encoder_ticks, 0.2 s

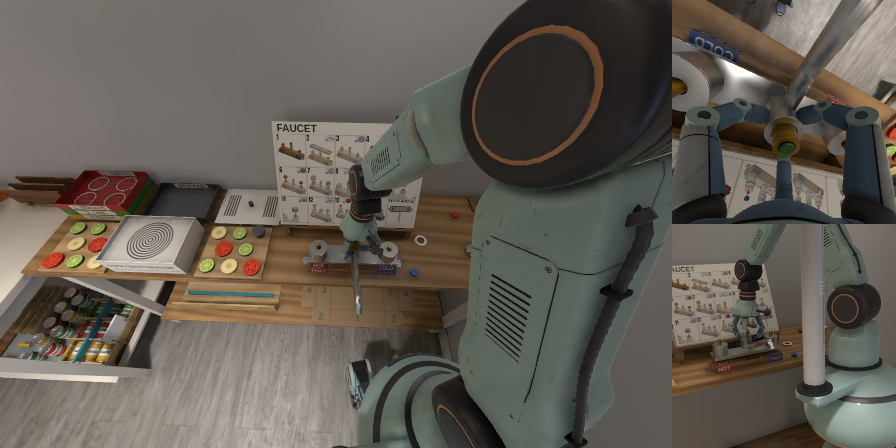R joints -13 19 123 8 35 -71, 356 116 93, -8 9 -99, 22 97 7, 33, tips 0 -26 132, 20 12 132, -21 12 132. Torso joints 289. Base. Camera 42 202 689, 56 -7 -82, -12 -99 0
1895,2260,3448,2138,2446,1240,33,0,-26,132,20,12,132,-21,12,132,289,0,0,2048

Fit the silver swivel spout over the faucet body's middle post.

1896,2261,3445,2139,2451,1239,35,0,-28,132,22,12,132,-23,13,132,289,0,0,2048
